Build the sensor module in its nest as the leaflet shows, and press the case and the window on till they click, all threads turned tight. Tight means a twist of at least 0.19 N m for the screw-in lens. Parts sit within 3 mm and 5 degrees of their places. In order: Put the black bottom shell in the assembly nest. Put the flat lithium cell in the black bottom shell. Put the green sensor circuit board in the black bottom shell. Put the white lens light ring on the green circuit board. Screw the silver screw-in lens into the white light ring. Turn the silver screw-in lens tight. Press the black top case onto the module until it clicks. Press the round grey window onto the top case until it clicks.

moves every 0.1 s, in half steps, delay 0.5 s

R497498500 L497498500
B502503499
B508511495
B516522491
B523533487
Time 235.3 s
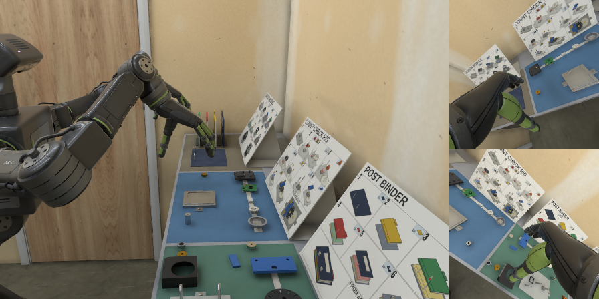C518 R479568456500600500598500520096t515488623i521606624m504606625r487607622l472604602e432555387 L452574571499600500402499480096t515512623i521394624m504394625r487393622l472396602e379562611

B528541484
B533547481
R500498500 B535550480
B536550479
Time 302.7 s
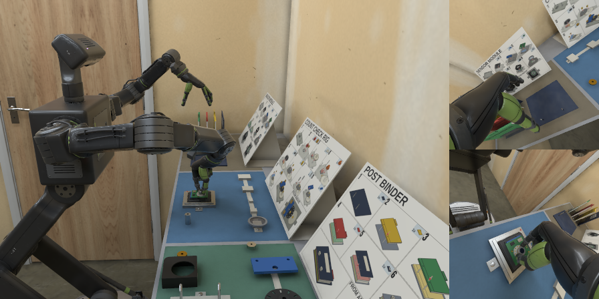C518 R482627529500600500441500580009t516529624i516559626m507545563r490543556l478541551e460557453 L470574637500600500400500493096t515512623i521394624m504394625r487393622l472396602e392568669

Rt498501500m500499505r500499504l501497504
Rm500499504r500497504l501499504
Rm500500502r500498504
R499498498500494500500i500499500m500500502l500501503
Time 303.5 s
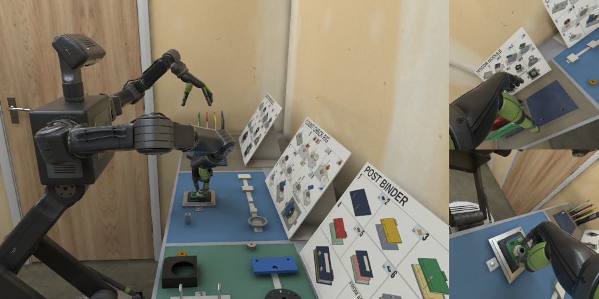C518 R482627529500600500441500581017t515524624i515570626m507543569r490540562l479539556e460557452 L470574637500600500400500493096t515512623i521394624m504394625r487393622l472396602e392568669

R497498497498398501500m499500502
R498498494498398501500m500500502
R498498494500398500500
R497498497499398498500
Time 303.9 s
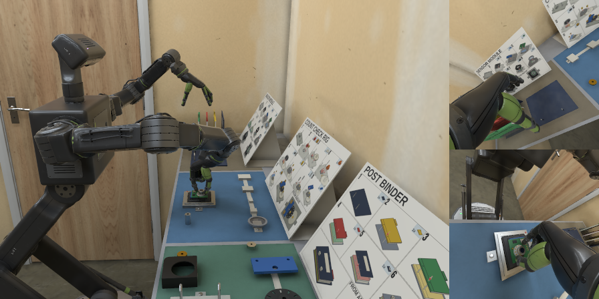C518 R482627529500600500415500553017t515525624i515569626m507543571r490540565l478539559e463559459 L470574637500600500400500493096t515512623i521394624m504394625r487393622l472396602e392568669

R497496497499398498500
R499496496499398498500e495478536
R502498496500400500500
R500498497498400501500
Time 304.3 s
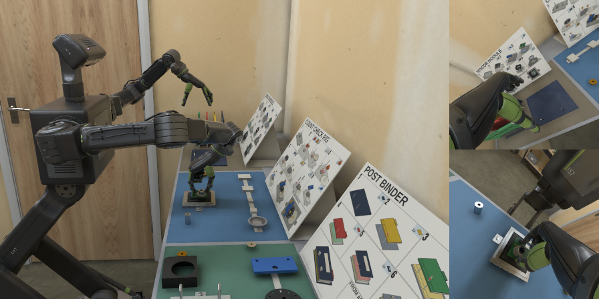C518 R482627529500600501402500480016t515525624i515569626m506543573r490540566l478540559e466561476 L470574637500600500400500493096t515512623i521394624m504394625r487393622l472396602e392568669

R500498497500400500500
R500498497500400500500
R500498497500400500500e492462478
R499498498500400500500
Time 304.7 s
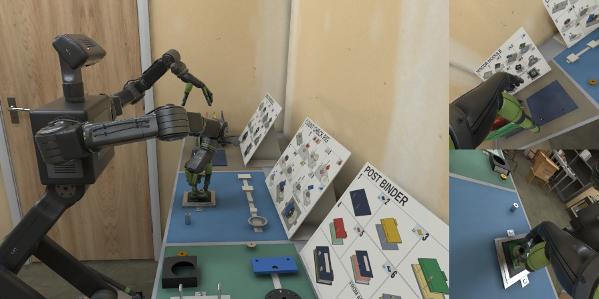C518 R482627528500600501443501418016t515525624i515569626m507543574r490540566l478540559e465558486 L470574637500600500400500493096t515512623i521394624m504394625r487393622l472396602e392568669

R499496498500400500500
R499498498500400500500
R500498497500400500500
R500498500501400502500
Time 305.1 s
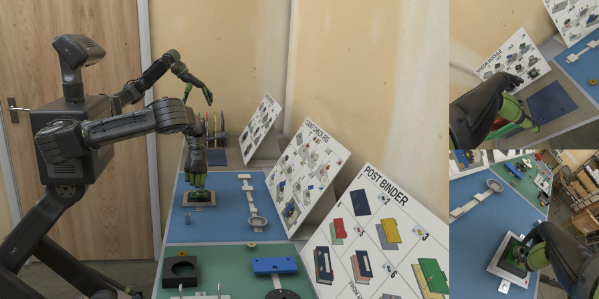C518 R483627528500600500515500401016t515525624i515569626m507543574r490540566l478540559e464553485 L470574637500600500400500493096t515512623i521394624m504394625r487393622l472396602e392568669

R500498500501400502500
R499498498500400500500e476494415
R497498500503400500500
R497498500503402500500
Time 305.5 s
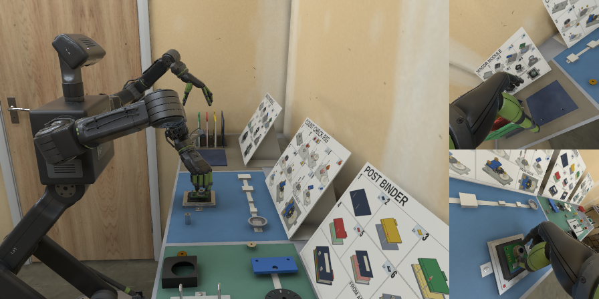C518 R483627528500600500579500439016t515525624i515569626m507543574r490540566l478540559e462546477 L470574637500600500400500493096t515512623i521394624m504394625r487393622l472396602e392568669

R499498498503408500500e471498436
R500498500501412502500
R503496500501434502500
R503496500503470500500
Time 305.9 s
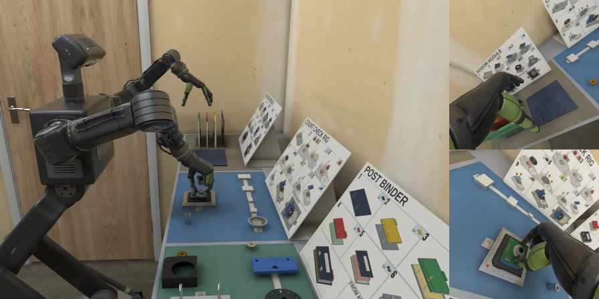C518 R483627528500600499599500511016t515525624i515569626m507543574r490540566l478540559e458544459 L470574637500600500400500493096t515512623i521394624m504394625r487393622l472396602e392568669

hold
hold
hold
R499498496t500504501i500494500
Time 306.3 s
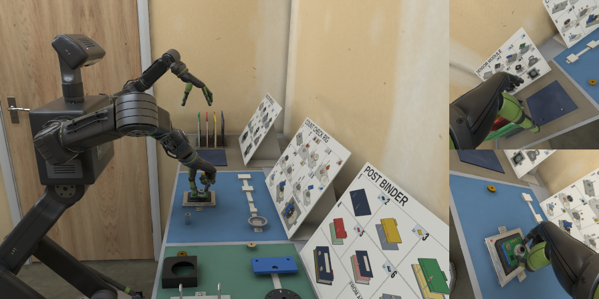C518 R483627529500600499571501571016t515525624i515569626m507543574r490540566l478540559e452543446 L470574637500600500400500493096t515512623i521394624m504394625r487393622l472396602e392568669

R498498494e501510492
R496498495t500505500i501493500
Rt500506500i501493500
Rt500506500i501493500
R497500497500506500500t500504499i500495498
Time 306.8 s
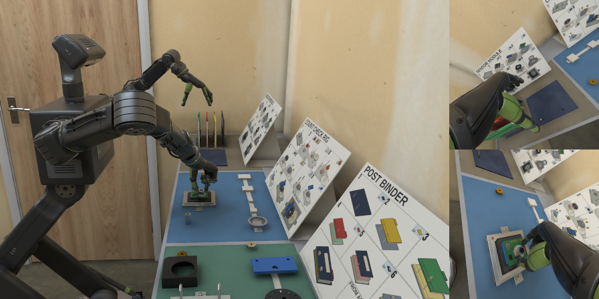C518 R483627529500600500565500576016t515525624i515569626m507543574r490540566l478540559e451542445 L470574637500600500400500493096t515512623i521394624m504394625r487393622l472396602e392568669

R496500498500540500500t500508497i501491496m500500498r500500498l501500499e512540492
R497500497499576498500t501513495i502487495m500500497r500500497l501500497
R500498497499596498500i502488496m500500497
R499498498499600498500t503512497m500500497r500500497l501500498
